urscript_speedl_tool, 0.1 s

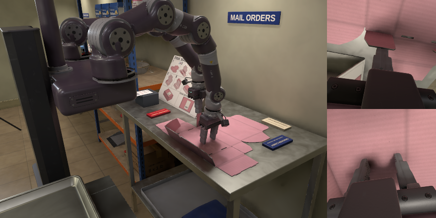R 173 544 990, -9 99 13, 81 0 59, 50. L 152 481 1160, 0 100 0, -84 0 -54, 0. Base. Camera 560, -2 37 93, 100 4 0

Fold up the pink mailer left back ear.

speedl(in_tool([0.000, 0.000, 0.000, 0.00, 0.00, 0.00]), a=5) # right
rq_move(120) # right
speedl(in_tool([0.097, -0.002, 0.048, 0.00, 0.00, 0.00]), a=5) # left
rq_move(255) # left
set_base([0.000, 0.000, 0.00])
